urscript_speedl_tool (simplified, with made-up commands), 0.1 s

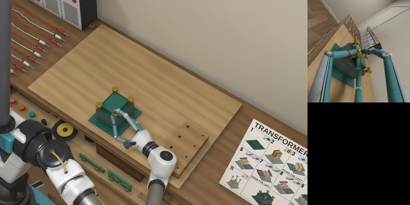R -59 1421 989, -63 11 77, 63 -50 59, 12, tips 0 -11 198, 12 8 199, -10 5 198. Base. Camera 2343, 5 80 59, 100 -6 0

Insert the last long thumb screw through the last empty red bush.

speedl(in_tool([0.000, 0.000, 0.000, 0.00, 0.00, 0.00]), a=5)
rq_move(255)
set_thumb([0.000, 0.000, 0.000])
set_index([0.000, 0.000, 0.000])
set_middle([0.000, 0.000, 0.000])
set_base([0.000, 0.000, 0.00])
